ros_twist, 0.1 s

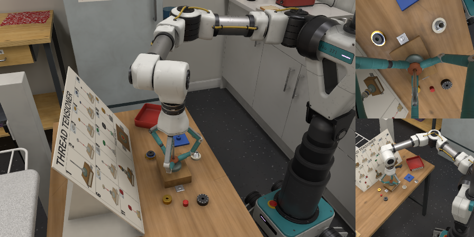R 603 -34 28, 0 0 -100, -37 93 0, 24, tips 0 -18 166, 16 9 166, -16 10 166. Camera 867 518 640, -36 -73 -58, -90 44 1

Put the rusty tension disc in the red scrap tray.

twist: {linear: {x: -0.001, y: 0.000, z: 0.053}, angular: {x: 0.00, y: 0.00, z: 0.00}}
gripper: {position: 0.009}
thumb: {thumb_x: 0.000, thumb_y: 0.000, thumb_z: 0.000}
index: {index_x: 0.000, index_y: 0.000, index_z: 0.000}
middle: {middle_x: 0.000, middle_y: 0.000, middle_z: 0.000}
